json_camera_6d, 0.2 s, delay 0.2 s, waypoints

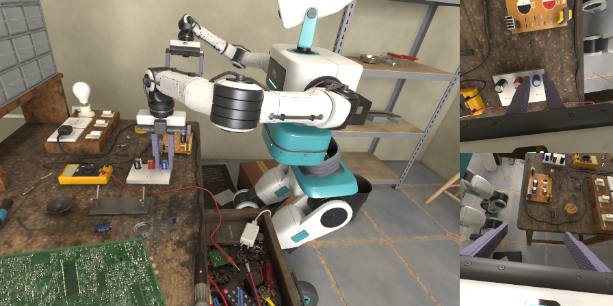R -200 -321 1123, -3 99 -12, -99 -5 -10, 128. L -202 31 800, -9 85 51, 99 3 11, 28. Base. Camera 486, 9 -85 -51
{"right": {"position": [-0.200, -0.321, 1.123], "rotation": [0.101, -0.118, -0.988, -0.994, -0.045, -0.096], "gripper": 0.128}, "left": {"position": [-0.202, 0.031, 0.800], "rotation": [-0.081, -0.518, 0.852, 0.993, 0.032, 0.114], "gripper": 0.028}, "base": [0.000, 0.000, 0.000]}

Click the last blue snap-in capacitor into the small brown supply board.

{"right": {"position": [-0.201, -0.320, 1.123], "rotation": [0.101, -0.118, -0.988, -0.994, -0.045, -0.096], "gripper": 0.128}, "left": {"position": [-0.202, 0.031, 0.800], "rotation": [-0.081, -0.519, 0.851, 0.993, 0.032, 0.115], "gripper": 0.000}, "base": [0.000, 0.000, 0.000]}
